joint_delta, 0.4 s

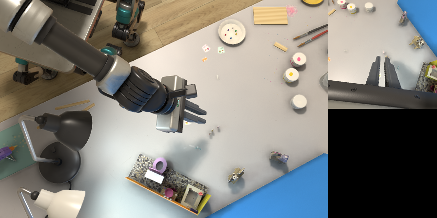R joints -33 68 42 72 -18 28 -43, 328 664 122, -14 57 -81, 98 22 -2, 12. Torso joints 152. Camera 509 616 907, -21 -7 -98, -32 95 0

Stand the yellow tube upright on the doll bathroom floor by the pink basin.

R460669603265461619254500
